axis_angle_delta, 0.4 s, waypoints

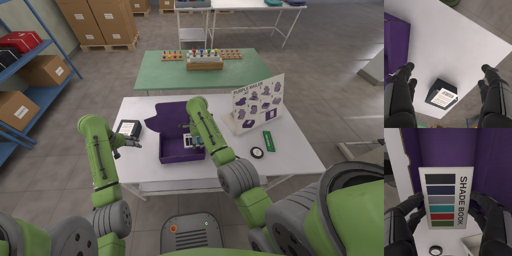R 518 -83 114, 1 0 -100, 100 0 1, 84, tips 19 -52 146, 18 48 146, -18 48 146, -18 -53 146. L 479 289 145, 17 -1 -99, -35 93 -7, 126, tips 18 74 147, 18 -74 147, -18 -74 147, -18 74 147. Base. Head -7 53. Camera 107 -8 773, 59 -7 -80, -12 -99 0

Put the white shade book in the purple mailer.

right position: 0.0 9.0 -0.9; rotation: 0.99 -0.06 0.15 0.5; gripper: 6.9; thumb: 0.0 1.8 -0.1; index: 0.0 -2.6 -0.2; middle: 0.0 -2.6 -0.2; ring: 0.0 2.7 -0.1
left position: 0.0 0.0 0.0; gripper: 12.6; thumb: 0.0 0.0 0.0; index: 0.0 0.1 0.0; middle: 0.0 0.0 0.0; ring: 0.0 0.0 0.0
base: 0.0 0.0 0.0
